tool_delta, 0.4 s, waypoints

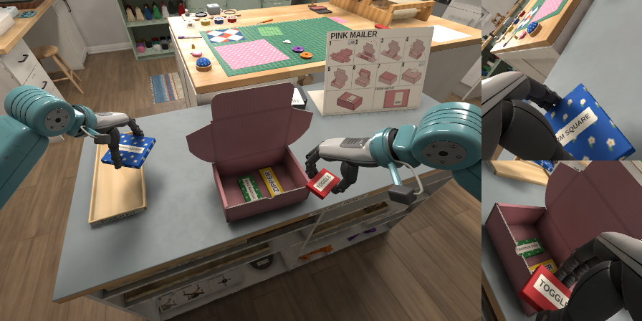R 180 378 282, -4 100 4, -71 -5 71, 40, tips 16 16 124, 21 71 125, 5 71 126. L -298 404 408, 1 100 3, -17 3 -98, 96, tips 15 11 123, 21 -102 125, 4 -101 125. Base. Head 0 48. Camera 1330, 0 74 67, 100 0 0

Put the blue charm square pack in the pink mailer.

R500500500500500500485t500512498i500493499m499496499 L603560478501502553487t500487503i500507501m500507501 B500500500
